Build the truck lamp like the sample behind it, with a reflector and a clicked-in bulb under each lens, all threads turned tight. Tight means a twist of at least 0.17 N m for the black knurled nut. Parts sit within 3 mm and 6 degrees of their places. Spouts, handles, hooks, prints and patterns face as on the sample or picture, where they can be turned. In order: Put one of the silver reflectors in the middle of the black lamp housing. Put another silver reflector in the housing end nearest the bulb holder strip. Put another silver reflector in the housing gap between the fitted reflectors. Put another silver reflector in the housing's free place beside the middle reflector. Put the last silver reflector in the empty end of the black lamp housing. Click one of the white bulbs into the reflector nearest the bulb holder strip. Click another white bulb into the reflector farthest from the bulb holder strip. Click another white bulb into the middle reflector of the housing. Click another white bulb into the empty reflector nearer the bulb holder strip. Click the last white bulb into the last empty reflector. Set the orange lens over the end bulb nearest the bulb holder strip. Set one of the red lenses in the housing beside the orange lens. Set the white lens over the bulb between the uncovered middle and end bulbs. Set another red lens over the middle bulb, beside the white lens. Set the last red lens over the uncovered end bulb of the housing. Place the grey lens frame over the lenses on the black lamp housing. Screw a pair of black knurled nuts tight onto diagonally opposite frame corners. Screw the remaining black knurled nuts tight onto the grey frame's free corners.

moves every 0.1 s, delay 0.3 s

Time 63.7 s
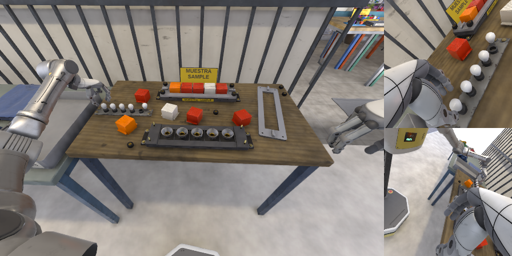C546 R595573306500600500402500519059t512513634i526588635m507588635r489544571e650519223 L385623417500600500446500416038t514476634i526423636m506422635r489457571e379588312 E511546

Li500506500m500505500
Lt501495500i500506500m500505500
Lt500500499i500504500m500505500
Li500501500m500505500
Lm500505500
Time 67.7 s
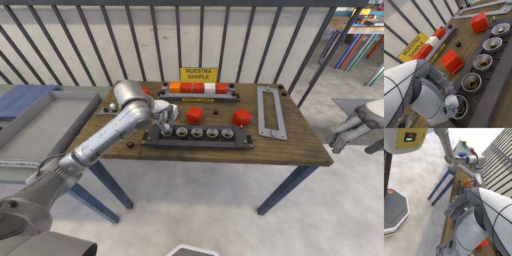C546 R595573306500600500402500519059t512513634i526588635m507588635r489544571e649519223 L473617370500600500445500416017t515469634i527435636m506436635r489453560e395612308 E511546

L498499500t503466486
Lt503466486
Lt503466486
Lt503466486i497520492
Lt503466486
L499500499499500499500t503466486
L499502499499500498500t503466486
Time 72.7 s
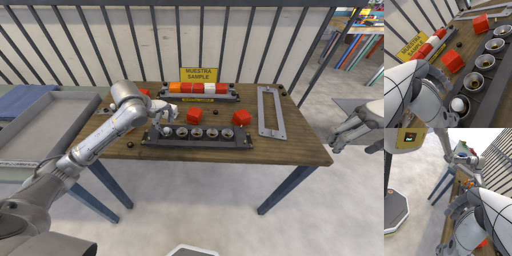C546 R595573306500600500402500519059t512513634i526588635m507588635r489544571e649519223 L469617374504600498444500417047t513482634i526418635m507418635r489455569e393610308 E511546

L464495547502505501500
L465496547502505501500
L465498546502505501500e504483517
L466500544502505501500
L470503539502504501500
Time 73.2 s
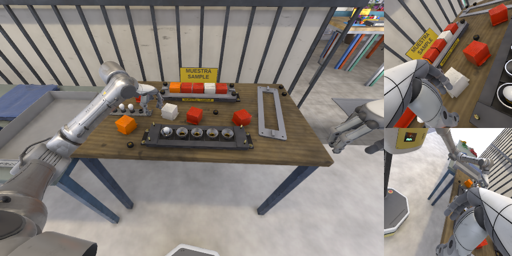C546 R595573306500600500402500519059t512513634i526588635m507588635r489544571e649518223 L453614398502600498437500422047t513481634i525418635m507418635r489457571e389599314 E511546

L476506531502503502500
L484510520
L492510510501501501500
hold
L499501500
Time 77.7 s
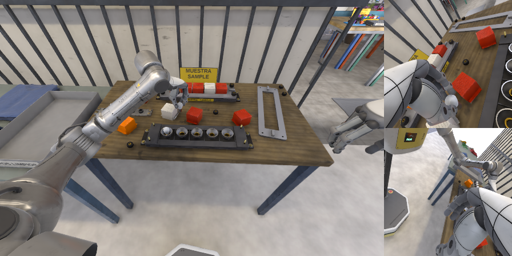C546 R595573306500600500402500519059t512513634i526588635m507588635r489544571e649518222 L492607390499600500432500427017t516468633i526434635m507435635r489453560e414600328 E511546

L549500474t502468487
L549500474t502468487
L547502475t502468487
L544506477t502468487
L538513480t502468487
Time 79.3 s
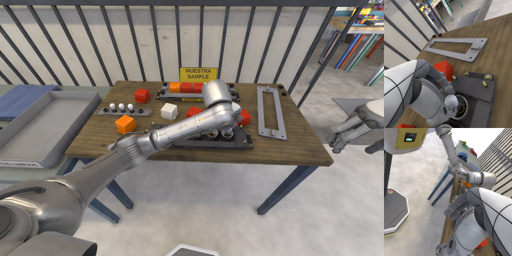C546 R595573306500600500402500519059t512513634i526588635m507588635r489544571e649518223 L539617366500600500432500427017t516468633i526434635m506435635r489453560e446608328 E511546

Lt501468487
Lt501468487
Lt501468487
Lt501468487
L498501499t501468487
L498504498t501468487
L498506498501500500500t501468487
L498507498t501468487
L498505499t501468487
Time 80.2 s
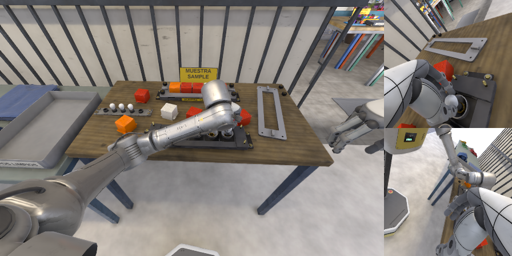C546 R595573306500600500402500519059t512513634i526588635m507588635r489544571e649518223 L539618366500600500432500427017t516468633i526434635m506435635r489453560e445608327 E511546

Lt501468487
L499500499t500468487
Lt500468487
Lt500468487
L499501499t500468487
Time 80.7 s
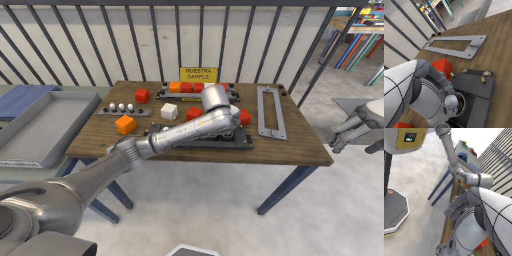C546 R595573306500600500402500519059t512513634i526588635m507588635r489544571e649518223 L539620366500600501432501427017t516468634i526434635m506435635r489453560e445609326 E511546

L499505499t500468487
L499507499t500468487
L498508499t500468487
L498508499t500468487
L498511499t500468487
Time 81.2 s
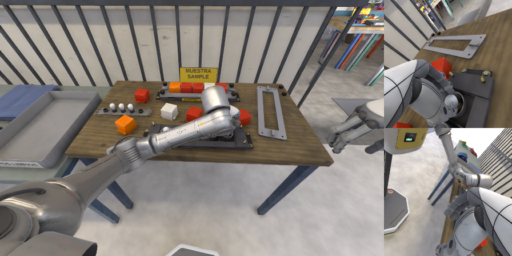C546 R595573306500600500402500519059t512513634i526588635m507588635r489544571e649518223 L539622366500600501432501427017t516468634i526434635m506435635r489453560e444610326 E511546

L499512499t500469487
L499512499t503468487i497516494
L499510499t503468487
L499506499t503468487
L499502498t503468487
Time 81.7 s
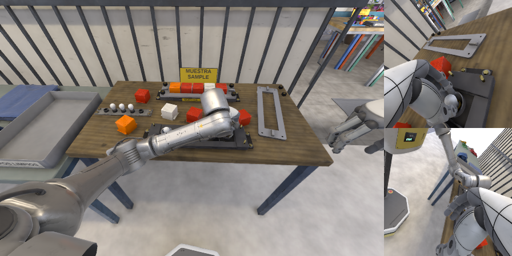C546 R595573306500600500402500519059t512513634i526588635m507588635r489544571e649519224 L539623367501600502432502427017t516468633i526434635m506435634r489453560e445611326 E511546

L498498498t503468487
L498496498t503468487m500515493
Lt503468487
Lt503468487
L499497498t503468487
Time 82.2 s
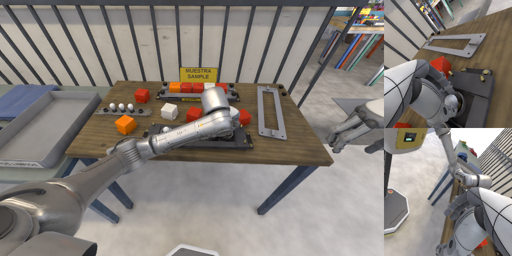C546 R595573306499600500402500519059t512513634i526588635m507588635r489544571e649518223 L539622366500600501432500427017t516467633i526434635m506435635r489453560e444610325 E511546

Lt503468487m499516492
Lt503468487e495491507
Lt503468487e484474519
Lt503468487e477459528
Lt503468487e477452529
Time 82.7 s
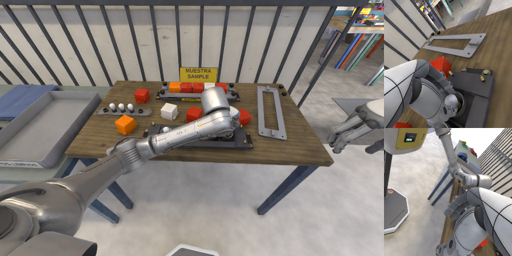C546 R595573305500600500402500519059t512513634i526588635m507588635r489544571e649518222 L539622366500600501432501427017t516467633i526434635m505434635r489453560e444609326 E511546

Lt503469487e481449527
Lt503469487e485447524
Lt503469487e489446521
Lt503468487e494456515
Lt503469487
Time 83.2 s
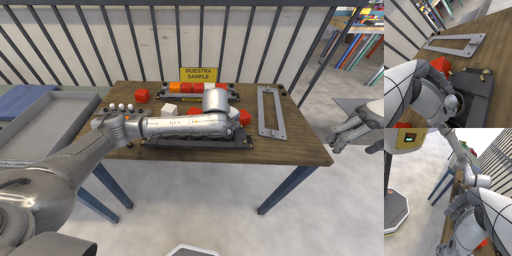C546 R595573305500600500402500519059t512513634i526588635m507588635r489544571e649518222 L539622366500600501432501427017t516467633i526434635m505434635r489453560e433586339 E511546

Lt503469487
Lt503469487
Lt503469487
Lt502473490i497514495m501514494
L499498498t501488497i499506498m501506498
Lt500501500i501500500m499500500
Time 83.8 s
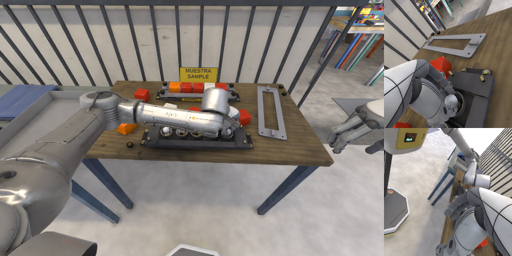C546 R595573305500600500402500519059t512513634i526588635m507588635r489544571e649518222 L539622366500600501432501427018t516468634i526433635m506434635r489453560e431575343 E511546

Li500499500m499500500
Lm499500500
Lt500500499i499500499m500500499
Lt500502500i500498500m500499499
L499498499t499506500i500494500m500494499r500501502
L498496499t499508500i500490500m501489499r500503506
L498491500t498510501i500489500m502487500r500503507
L498485500r500502507
L488480504m501497500r500501505
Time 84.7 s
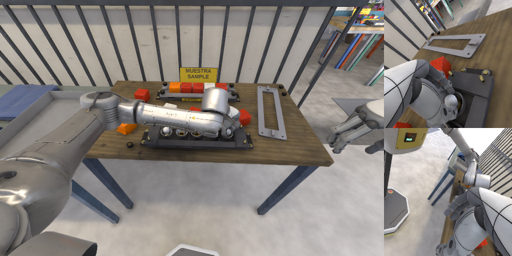C546 R595573305500600500402500519059t512513634i526588635m507588635r489544571e649518222 L539622366500600501432501427028t515472633i526428635m505428635r489454562e432575343 E511546

L474479509t500501500m500500501e477481501
L459484514r500500502
L449492518
L444498519499500500500
L444499520
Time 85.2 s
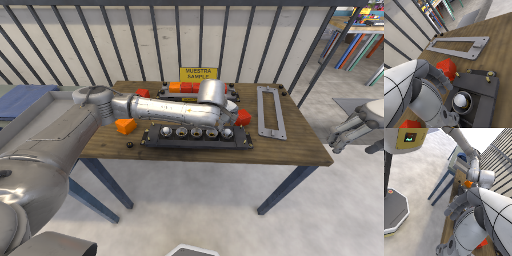C546 R595573306499600500402499519059t512513634i526588635m507588635r489544571e649518222 L532614368500600501432501427046t513481634i526418635m507418635r489457570e422568344 E511546

L445499519
L445500519e458486482
L444500519
L444499520
L444499520
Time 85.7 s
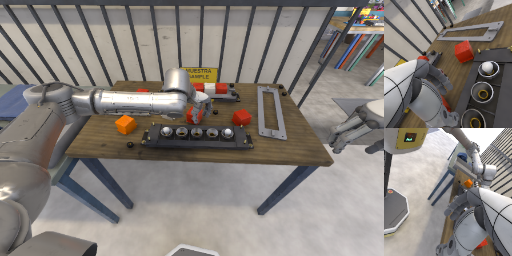C546 R595573305499600500402499519059t512513634i526588635m507588635r489544571e649518222 L505613379500600501432501427046t513480634i526418635m507418636r489457571e398563336 E511546

L444499520
L445499520
L445499520
L445500519e481484484
L444499519
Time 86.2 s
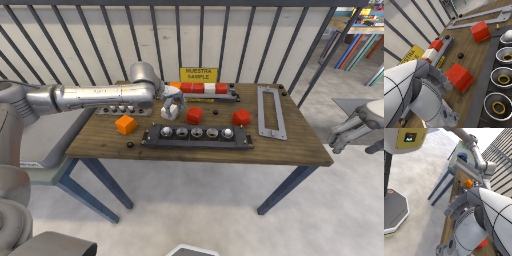C546 R595573306499600500402500519059t512513634i526588635m507588635r489544571e649518222 L476613390500600500432501427046t513480634i526418635m507418636r489457571e381556325 E511546

L445499520
L445499520
L445499519
L445499519
L445499520
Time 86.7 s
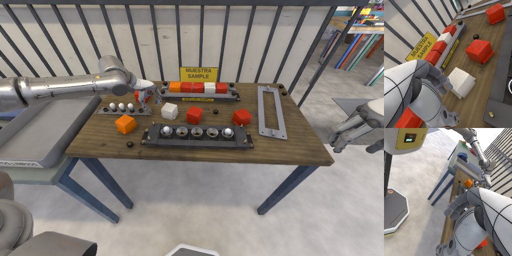C546 R595572306500600500402500519059t512513634i526588635m507588635r489544571e649518222 L448612401500600500432500427046t513480634i526418635m507418636r489457571e372549316 E511546

L446499520
L449502518e502502503
L456505515e504503505
L468509510
L482513506500500501500
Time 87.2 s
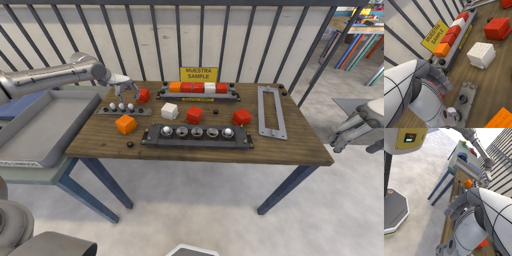C546 R595573306500600500402500519059t512513634i526588635m507588635r489544571e650518222 L420612411501600500432501427046t513480634i526418635m507418636r489457571e370548314 E511546

L493510502
hold
hold
hold
hold
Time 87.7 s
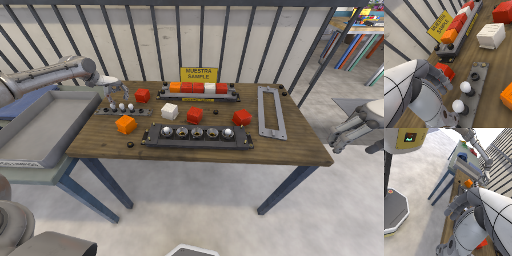C546 R595573305500600500402500519059t512513634i526588635m507588635r489544571e650518222 L408618416500600500432500427046t513480634i526418635m507418636r489457571e371551315 E511546

hold
hold
L501498499
hold
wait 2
L500505499t500497500i500502500m500504499
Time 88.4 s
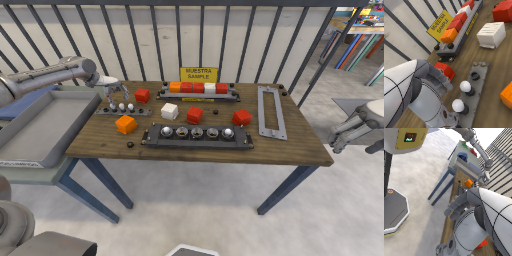C546 R595573306500600500402500519059t512513634i526588635m507588635r489544571e650518222 L408618416500600500432500427046t513480634i526418635m507418636r489457571e371551315 E511546

L500511498t501495500i500505500m500506499
L500516498
L501517499t501496500i500505500m500504500
L501512499t501496500i500505500m500504500
Li500505500m500504500
Lt501496500i500505500m500504500
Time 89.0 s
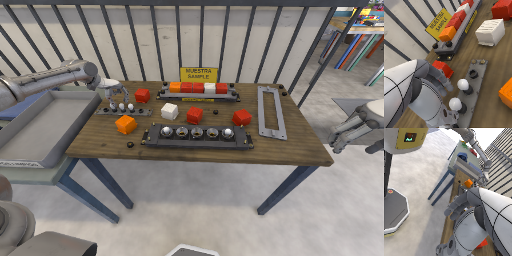C546 R595573306500600500402500519059t512513634i526588635m507588635r489544571e650518222 L408623416500600500432500427036t514476634i526423635m507424635r489457571e371554315 E511546

Lt501496500i500505500m500504500
Lt501496500i500505500m500504500
Lt501496500i500505500m500504500
Lt500501500i500503500m500504500
Li499500500m500504500
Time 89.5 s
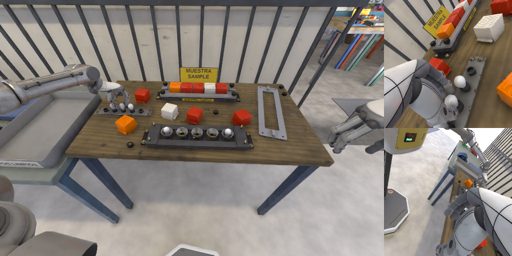C546 R595573306500600500402500519059t512513634i526588635m507588635r489544571e650518222 L408625416500600500432500427024t515470634i526431635m506430635r489457571e371555315 E511546

L500499499t501487496i499506498m500504498r500500499
Lt503472491i498512496m500508496r500500497
Lt503471490i498513495m500509495
L500497499t502476493i498513496r500500497
L500491499t502476492i497514495m499510495r500500497
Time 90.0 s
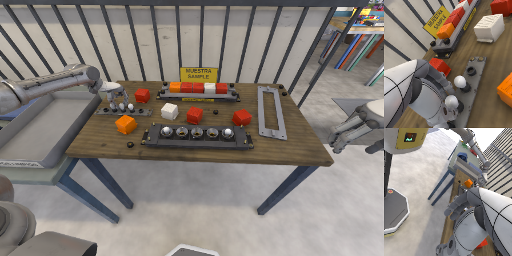C546 R595573306500600500402500519059t512513634i526588635m507588635r489544571e650518222 L408625416500600500432500427020t515469634i526433635m507434635r489457571e371555315 E511546

L501483499t502475491r500500497
L502472498t502474491m499511495r500500497
L506465496t502474491i498515495r500499497
L518463490t502473490r500499497
L532468484t503473490i498516494m500511495r500499497e497481496
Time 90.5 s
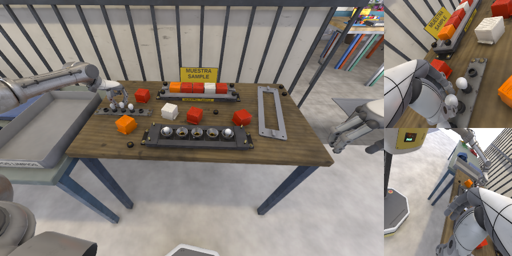C546 R595573306500600500402500519059t512513634i526588635m507588635r489544571e650518222 L409621416500600500432500427018t516468634i525433635m506434634r489457566e371552315 E511546

L543481478t503471489i497517494m500512495e498484497
L548492476t503468487i496518493m500514494r500499498e500493500
L550498475t503467487r500498499
L551499475t503467486
L550500474t503467486
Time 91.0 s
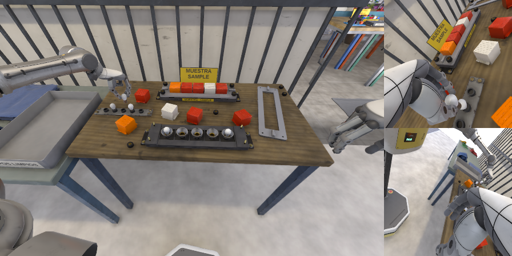C546 R595573306500600500402500519059t512513634i526588635m507588635r489544571e650518223 L423607409500600500432500427017t516467634i527434635m506434634r489455561e368544312 E511546

L550500474t503467486i497519492
L550499475t503468486
L551499475t503468486
L550499475t503468487e514509517
L550500475t503468487e518509519
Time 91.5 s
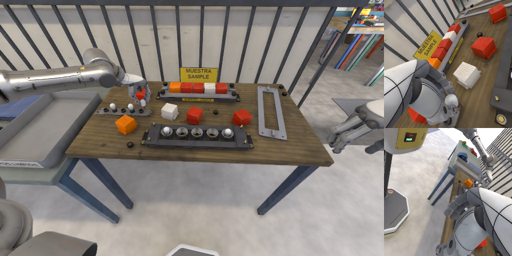C546 R595573306500600500402500519059t512513634i526588635m507588635r489544571e650518223 L449607396499600500432500427017t516467634i527434635m507434635r489453561e371546315 E511546

L550499475t503468487
L550499474t503467486
L550499475t503467486
L550500475t503468487
L549501475t503468487
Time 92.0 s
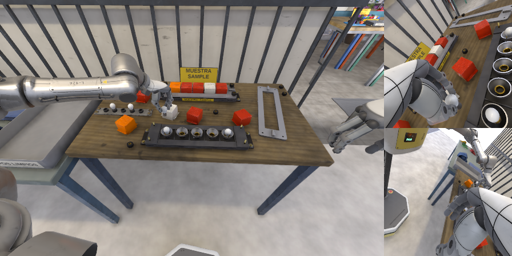C546 R595573306500600500402500519059t512513634i526588635m507588635r489544571e649518223 L475606383500600500432500427017t516467634i527434635m507434635r489453561e380552324 E511546

L547504476t503468487
L539513480t503467486e531518517
L529521485t504467486e524520511
L515522491t504468486e515518505
L505519495t504468486
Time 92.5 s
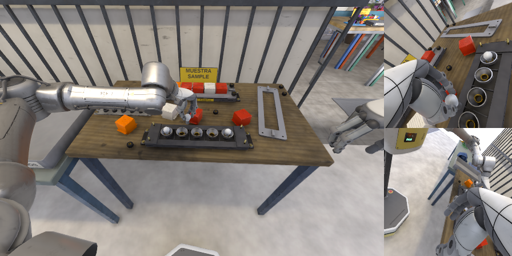C546 R595573306500600500402500519059t512513634i526588635m507588635r489544571e649518223 L500608371500600500432500427017t516467634i527434635m507434635r489453561e396560335 E511546

L500511498t504468486
Lt504468486
Lt504468487
Lt504468487
Lt504468486
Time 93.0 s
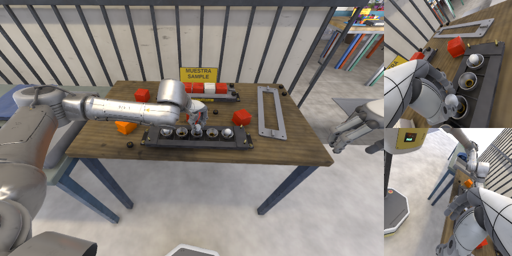C546 R595573305500600500402500519059t512513634i526588635m507588635r489544571e649518222 L506617368500600500432500427017t516467634i527434635m507434635r489453561e400566336 E511546

Lt504468486
L498499499t504468486
L497499499t504468486
Lt504468486i495519492
Lt504468486
Lt504468486
Lt504468487
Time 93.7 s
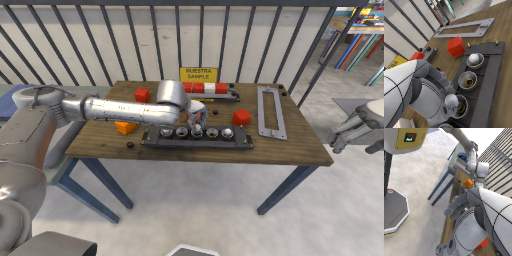C546 R595573306500600500402500519059t512513634i526588635m507588635r489544571e649518222 L505617368500600500432500427017t516467634i527434635m507434635r489453561e399566336 E511546

L499501499t504468487
L498503500500500498500t504468487
L498505500t504468486
L498505500500500498500t504468486
L499505499t504468487
